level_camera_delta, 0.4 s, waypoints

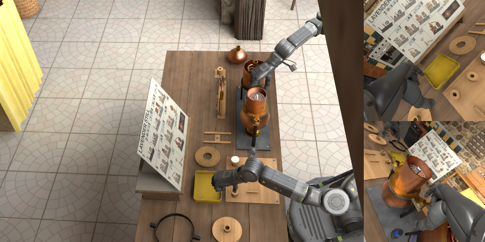R 277 1432 1438, -12 99 -5, -90 -13 -42, 49, tips 15 3 124, 15 90 125, 6 43 74, -10 40 66, -21 39 59. L 89 1511 960, -2 100 1, 94 2 -34, 49, tips 15 -3 125, 15 -90 125, 6 -44 74, -10 -41 66, -22 -39 59. Base. Camera 1636, -4 75 66, 100 5 0

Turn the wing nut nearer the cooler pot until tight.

R503500502497500504499t500500500i500500500m500500500r500499499l500500500 L500500500500501500499t500500500i500500500m500500499r500500500l500500500 B500500500
